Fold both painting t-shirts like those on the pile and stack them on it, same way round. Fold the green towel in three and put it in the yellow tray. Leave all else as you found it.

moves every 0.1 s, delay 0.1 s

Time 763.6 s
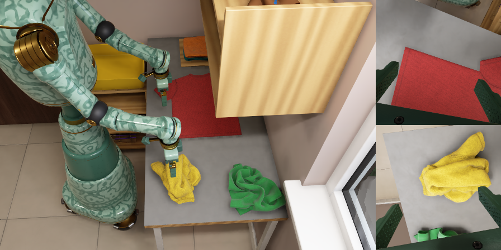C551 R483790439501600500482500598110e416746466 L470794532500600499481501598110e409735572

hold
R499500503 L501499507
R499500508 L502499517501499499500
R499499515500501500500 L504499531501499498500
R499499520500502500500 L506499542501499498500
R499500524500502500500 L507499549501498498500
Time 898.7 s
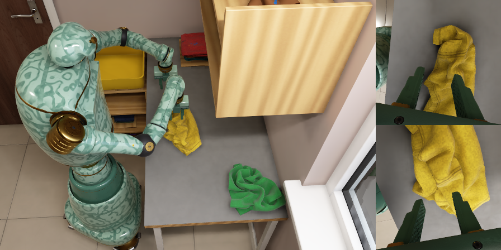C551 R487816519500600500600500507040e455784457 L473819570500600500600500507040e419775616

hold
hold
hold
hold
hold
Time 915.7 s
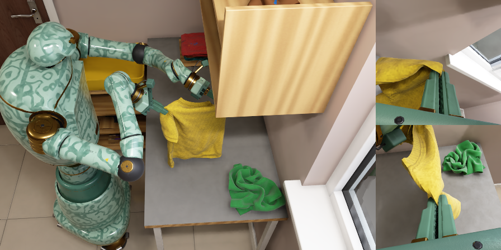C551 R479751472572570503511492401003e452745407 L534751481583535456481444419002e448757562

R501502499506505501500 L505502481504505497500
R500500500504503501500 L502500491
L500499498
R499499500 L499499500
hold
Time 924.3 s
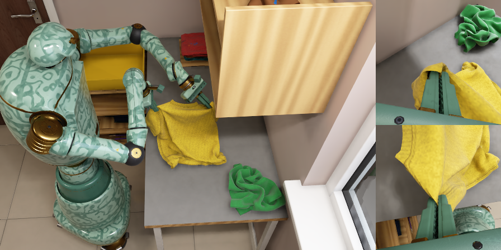C551 R465791510533594510507508401003e447775441 L523791513569563464436528428002e441751589

R498509517500500503500 L499510518501498504500
R499506512500500502500 L499507513501499503500
R499503506 L499503506
hold
hold
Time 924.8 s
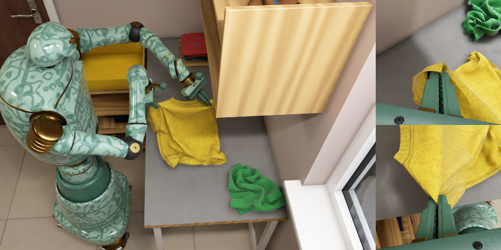C551 R465795517529595510506508401003e444778449 L523795520566567466437526427002e439751593

R500499500
hold
hold
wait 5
B500502500
B501509501
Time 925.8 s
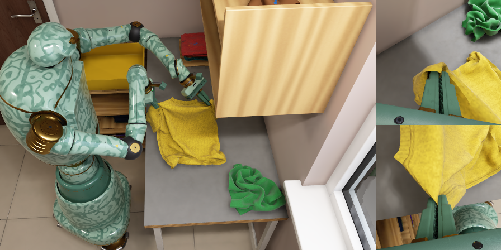C551 R465794517529595510506508401003e444778449 L523795520566567466437526427002e439751593

B501520503
B502532505
R499500504499500500500 B503541506
B503547507
B503552507
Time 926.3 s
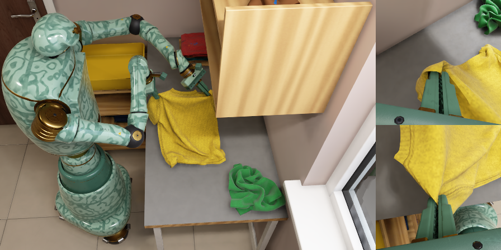C551 R465795534529595510508508401003e445778463 L523795538567567467438526426002e438751607

B504554507
R499499500 B504553507
B503549507
B503542506
B503534505
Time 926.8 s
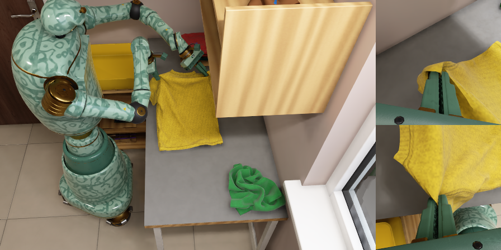C551 R464795564529595510510508401003e446778493 L522795570567567469440525424002e435751637

B502524504
B501512502
hold
hold
hold
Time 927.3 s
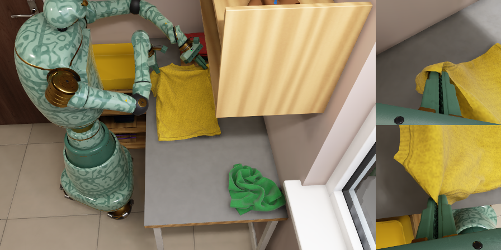C551 R464794573529595511511508401003e446778505 L522795579568567470440526424002e434751648

hold
hold
hold
hold
hold
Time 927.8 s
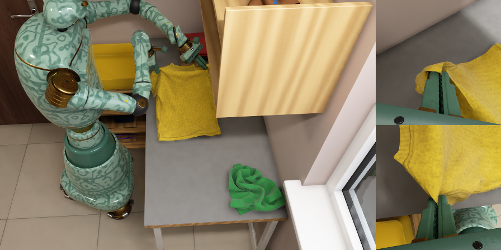C551 R464795573529595511511508401003e446778505 L522795579568567470440526424002e434751648

hold
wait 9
R501503502500500499500 L501503502
R502507505 L502507504501500500500
R503512509501501498500 L504511507502500499500
R504515511501501497500 L505514509
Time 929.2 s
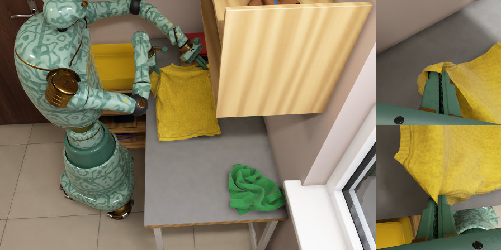C551 R464796574530595511511508401003e445779506 L522796580568567470440526424002e434752648

R504517511501501496500 L504516509502499499500
R503517511501501496500 L503517509502499499500
R502518510 L502518508502499499500
R500518510501500498500 L500518508502499500500
R499519509501501498500 L499518507502498501500
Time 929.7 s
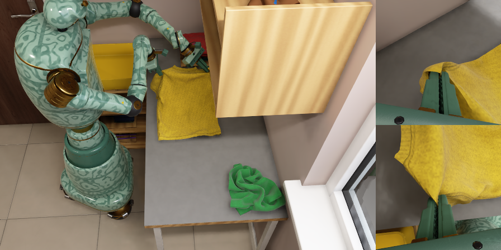C551 R467805580534593511510508401003e437787511 L524805585569567473442530424002e433756647

R498519508 L499519507501498501500
R498519508501500499500 L498520506501498501500
R498519508501500499500e487510504 L498519506501498501500
R498519507 L498519506501498502500
R498519507501501499500 L499519506501498502500
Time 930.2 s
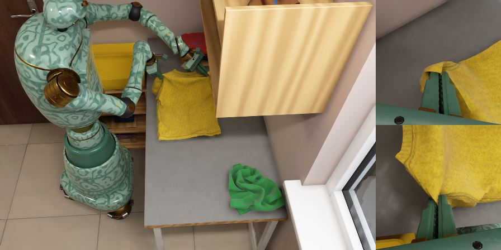C551 R466816585536592512509509401003e429793514 L524816588569569477444530423002e432760647

R498519507 L498519506501498502500
R497520506 L497520506500498501500
R497520506e492504502 L497520506499497501500
R497519506e498501499 L498520506499497502500
R497520505501501500500e500500499 L497520505500498502500
